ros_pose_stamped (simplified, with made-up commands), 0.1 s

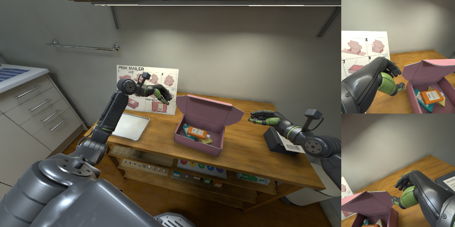R 626 -87 984, 14 89 -43, 99 -15 0, 26, tips 15 26 125, 21 67 125, 4 67 125, -13 68 122, -28 70 109. L 537 314 990, 21 -67 -71, -97 -24 -6, 26, tips 15 -26 124, 21 -67 126, 4 -67 125, -12 -68 122, -27 -69 109. Base. Head 30 43. Camera 95 43 1373, 63 37 -68, 50 -86 0
right_pose: {position: {x: 0.6257, y: -0.0869, z: 0.9844}, orientation: {x: -0.643, y: -0.549, z: -0.405, w: 0.348}}
right_gripper: {position: 0.0259}
right_thumb: {thumb_x: 0.0150, thumb_y: 0.0263, thumb_z: 0.1246}
right_index: {index_x: 0.0210, index_y: 0.0671, index_z: 0.1251}
right_middle: {middle_x: 0.0038, middle_y: 0.0672, middle_z: 0.1252}
right_ring: {ring_x: -0.0129, ring_y: 0.0683, ring_z: 0.1215}
right_little: {little_x: -0.0280, little_y: 0.0696, little_z: 0.1088}
left_pose: {position: {x: 0.5365, y: 0.3139, z: 0.9897}, orientation: {x: 0.721, y: -0.578, z: 0.317, w: 0.212}}
left_gripper: {position: 0.0259}
left_thumb: {thumb_x: 0.0150, thumb_y: -0.0263, thumb_z: 0.1242}
left_index: {index_x: 0.0205, index_y: -0.0669, index_z: 0.1258}
left_middle: {middle_x: 0.0041, middle_y: -0.0675, middle_z: 0.1255}
left_ring: {ring_x: -0.0124, ring_y: -0.0676, ring_z: 0.1219}
left_little: {little_x: -0.0271, little_y: -0.0693, little_z: 0.1092}
base: {forward: 0.0000, left: 0.0000, turn_left: 0.000}
head: {pan: 0.526, tilt: 0.744}

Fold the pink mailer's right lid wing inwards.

right_pose: {position: {x: 0.6257, y: -0.0869, z: 0.9845}, orientation: {x: -0.642, y: -0.549, z: -0.406, w: 0.349}}
right_gripper: {position: 0.0257}
right_thumb: {thumb_x: 0.0152, thumb_y: 0.0260, thumb_z: 0.1239}
right_index: {index_x: 0.0211, index_y: 0.0674, index_z: 0.1251}
right_middle: {middle_x: 0.0038, middle_y: 0.0676, middle_z: 0.1252}
right_ring: {ring_x: -0.0129, ring_y: 0.0682, ring_z: 0.1216}
right_little: {little_x: -0.0280, little_y: 0.0694, little_z: 0.1088}
left_pose: {position: {x: 0.5646, y: 0.3284, z: 0.9877}, orientation: {x: 0.709, y: -0.500, z: 0.414, w: 0.274}}
left_gripper: {position: 0.0261}
left_thumb: {thumb_x: 0.0151, thumb_y: -0.0264, thumb_z: 0.1243}
left_index: {index_x: 0.0205, index_y: -0.0668, index_z: 0.1258}
left_middle: {middle_x: 0.0041, middle_y: -0.0676, middle_z: 0.1256}
left_little: {little_x: -0.0271, little_y: -0.0694, little_z: 0.1093}
base: {forward: 0.0001, left: 0.0001, turn_left: 0.000}
head: {pan: 0.524, tilt: 0.745}
